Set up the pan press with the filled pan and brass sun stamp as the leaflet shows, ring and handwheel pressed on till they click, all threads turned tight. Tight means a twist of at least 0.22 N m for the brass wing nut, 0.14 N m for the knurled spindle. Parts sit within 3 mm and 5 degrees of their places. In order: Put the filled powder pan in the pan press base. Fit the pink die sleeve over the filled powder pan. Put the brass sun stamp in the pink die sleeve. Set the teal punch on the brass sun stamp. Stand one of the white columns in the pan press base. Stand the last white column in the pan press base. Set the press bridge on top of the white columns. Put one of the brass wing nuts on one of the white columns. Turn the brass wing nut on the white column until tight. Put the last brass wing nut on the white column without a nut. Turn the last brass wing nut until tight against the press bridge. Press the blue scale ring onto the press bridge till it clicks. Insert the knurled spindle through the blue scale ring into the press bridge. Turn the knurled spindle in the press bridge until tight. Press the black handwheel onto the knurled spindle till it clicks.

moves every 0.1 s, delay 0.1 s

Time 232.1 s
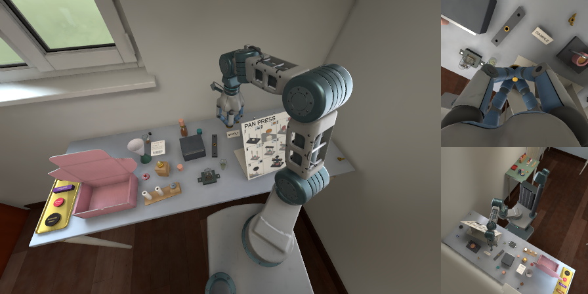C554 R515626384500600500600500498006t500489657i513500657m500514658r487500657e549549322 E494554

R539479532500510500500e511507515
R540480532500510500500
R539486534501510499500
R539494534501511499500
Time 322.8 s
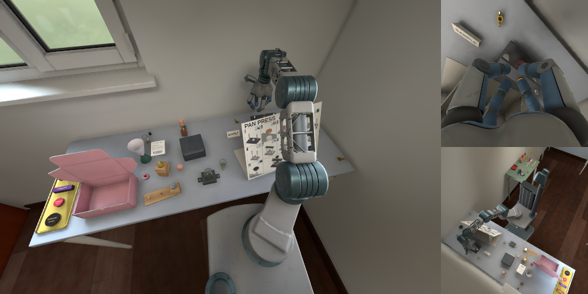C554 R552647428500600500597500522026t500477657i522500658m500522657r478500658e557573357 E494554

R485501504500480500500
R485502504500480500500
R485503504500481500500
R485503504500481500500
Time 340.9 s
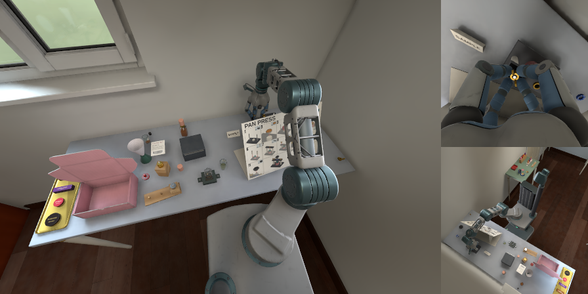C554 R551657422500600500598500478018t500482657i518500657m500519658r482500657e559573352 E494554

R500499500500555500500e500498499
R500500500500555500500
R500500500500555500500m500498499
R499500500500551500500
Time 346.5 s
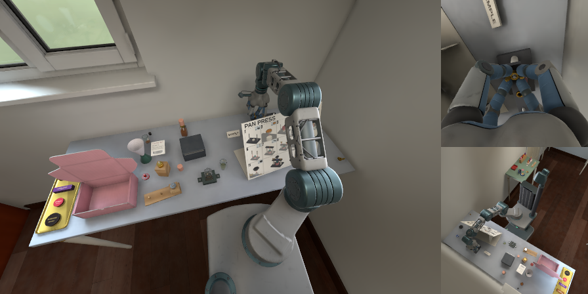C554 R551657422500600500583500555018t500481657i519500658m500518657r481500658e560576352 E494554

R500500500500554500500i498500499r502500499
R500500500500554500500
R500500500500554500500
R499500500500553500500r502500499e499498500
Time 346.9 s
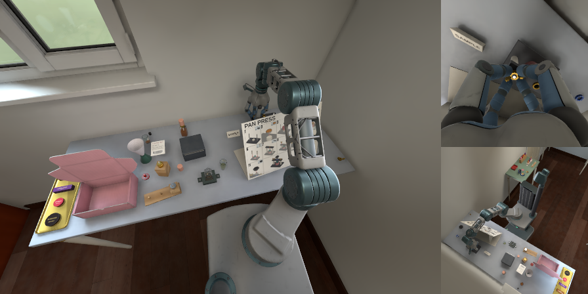C554 R551657422500600500598500480018t500481657i518500657m500518657r481500658e559574352 E494554

R500499500500553500500
R500499500500553500500
R499500500500554500500r502500499
R500500500500550500500e500499500
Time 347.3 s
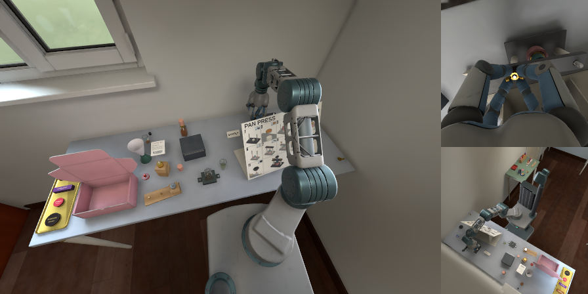C554 R551657422500600500549500413018t500481657i518500657m500518657r482500657e559572352 E494554

R500500500500532500500
hold
R500500500500502500500
hold
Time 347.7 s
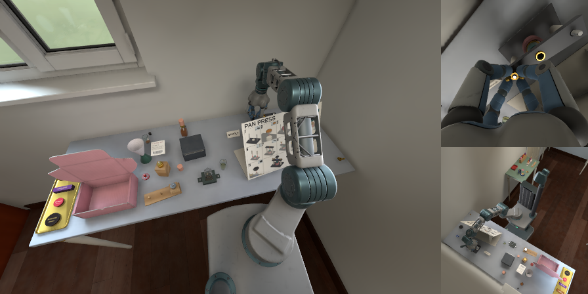C554 R552657422500600500531500405018t500481657i518500657m500518657r482500657e559573352 E494554

R500499500
R500496500r502500500
R500491500i499500499
R500487500
R500487500
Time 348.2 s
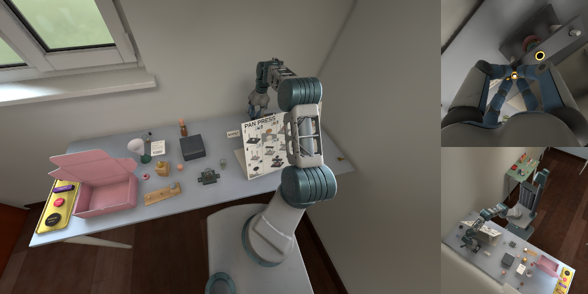C554 R552654422499600500531500405018t500481657i518500657m500518657r482500658e559571352 E494554

R500491500500489500500r501500499
R500496500500468500500i501500501r499500500
R500499500500452500500
R500500500500446500500
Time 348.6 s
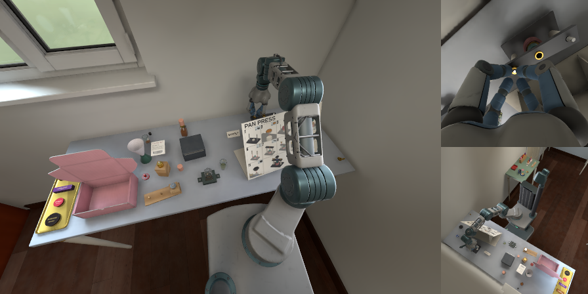C554 R551651422499600500558500418018t500481657i518500657m500518657r483500657e559571351 E494554

R500500500500446500500e503506498
R500500500500446500500r499500500
R500500500500446500500
R500500500500446500500
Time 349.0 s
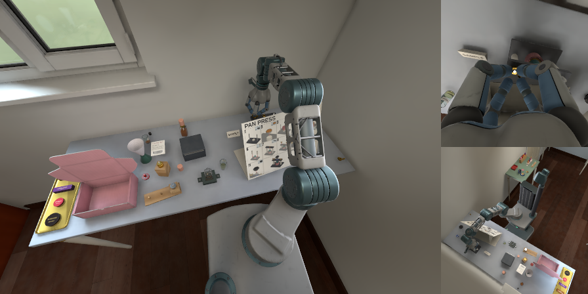C554 R551651422500600500600500493018t500481657i519500658m500518657r482500657e559573351 E494554

R500500500500446500500
R501500500500446500500e502505499
R500500500500446500500
R500500500500446500500
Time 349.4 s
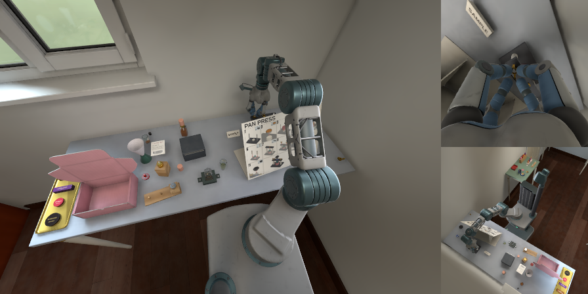C554 R552651422500600500582500558018t500481657i519500658m500518657r481500657e560574351 E494554

R500500500500446500500
R500500500500446501500e504505498
R500500500500446500500
R500500500500446500500
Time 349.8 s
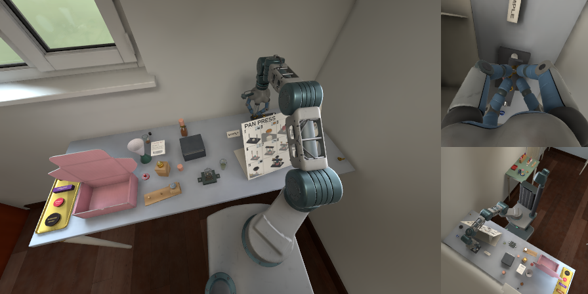C554 R552651422500600500517500599018t500481657i519500658m500518657r481500657e561576351 E494554

R499500500500446500500
R500500500500446500500e502506499
R500500500500446500500
R500500500500446500500
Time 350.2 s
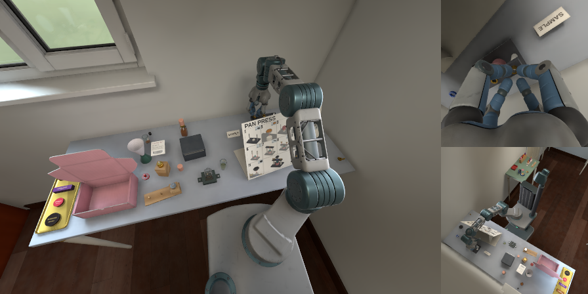C554 R552651422500600500442500582018t500481657i519500658m500518657r481500657e561577351 E494554

R499500500500446500500
R500500500500446500500
R500500500500446500500e501505498
R500500500501446500500
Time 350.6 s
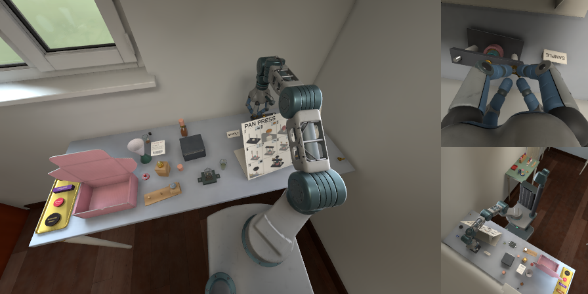C554 R552651422500600500401500517018t500481657i519500658m500518657r481500657e561578351 E494554

R500504499500458500500
R500509500500479500500
R499513500500494500500
R500512500
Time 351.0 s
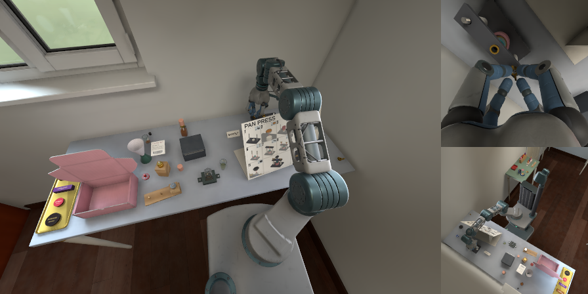C554 R551654422500600500405500469018t500481657i519500658m500518657r481500657e561580351 E494554

R500508500500512500500
R500505500500533500500
R500502500500548500500e500500501
R500500500500553500500t500501500
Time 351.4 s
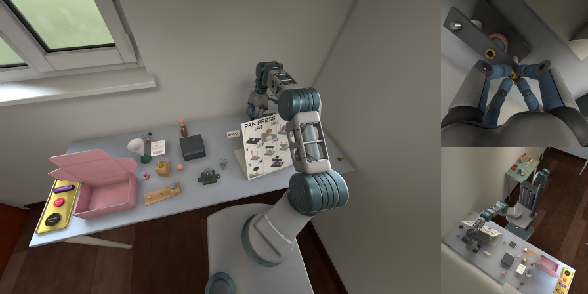C554 R551657422500600500400500508019t500481657i519500658m500519657r481500657e561580351 E494554

R500500500500553500500
R500500500500553500500
R500500500500554500500e500499499
R500500500500554500500
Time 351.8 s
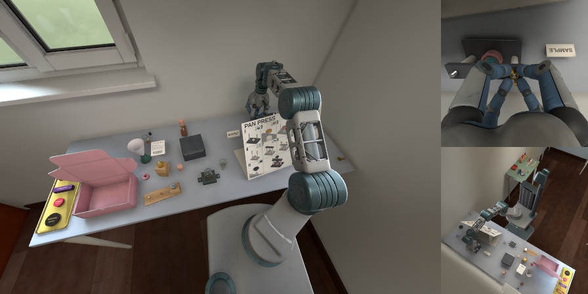C554 R552657422500600500427500569019t500481658i519500658m500519658r481500657e561579351 E494554

R500500500499554500500
R500500500500553500500
R500500500500553500500
R500499500500554500500m500499500e500499500
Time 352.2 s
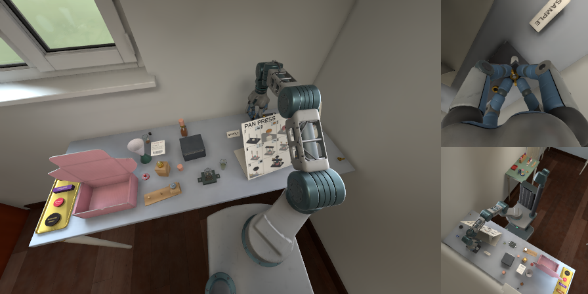C554 R552657422500600500496500600019t500481658i519500658m500519658r481500657e560577351 E494554

R499500500500554500500
R500500500500553500500
R500500500500553500500
R500500500500554500500e500499500
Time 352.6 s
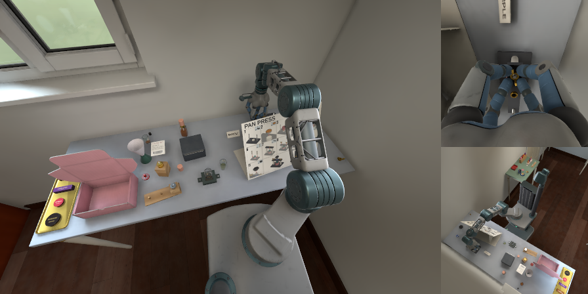C554 R552657422500600500567500574019t500481658i519500658m500519658r481500657e560576352 E494554

R500500500500554500500
R500500500500554500500m500498499
R499500500500553500500
R500499500500553500500
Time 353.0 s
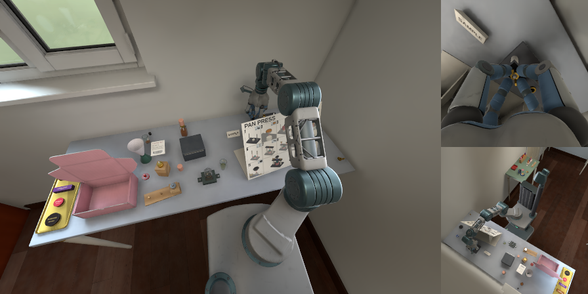C554 R551657422500600500600500505018t500482658i519500658m500519658r481500657e559575352 E494554

R500499500500554500500e500498500
R500500500500554500500
R500500500500553500500
R499500500500553500500t500501499
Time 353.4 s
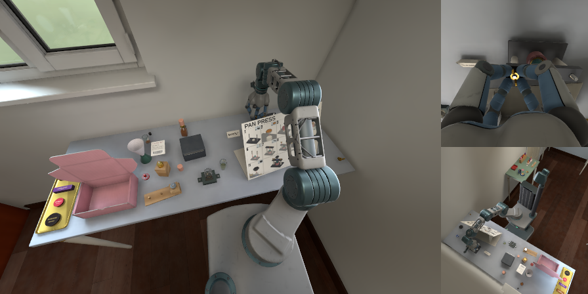C554 R551657422499600500575500434019t500481658i519500658m500519658r481500657e559574352 E494554

R500500500500542500500e499498501
R500499500500522500500
Rm500497499
hold
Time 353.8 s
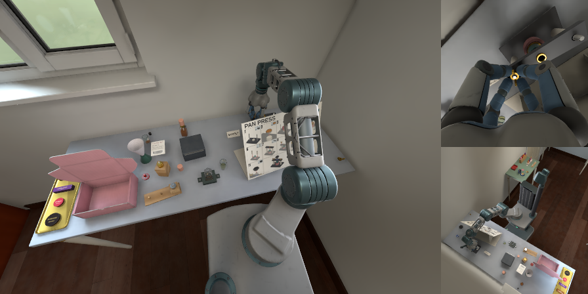C554 R551657422499600500535500406018t500482657i519500658m500519658r481500657e559573352 E494554

hold
R500494500m500497498
R500488500
R500486500
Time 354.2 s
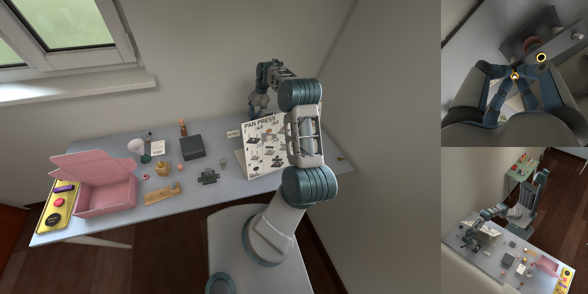C554 R552655422499600500535500407017t500482657i519500658m500518657r481500657e559572352 E494554

R500489500500496500500t500500501
R500494500500478500500m500501501
R500498500500459500500m500502501
R500500500500449500500m500502501e502505500
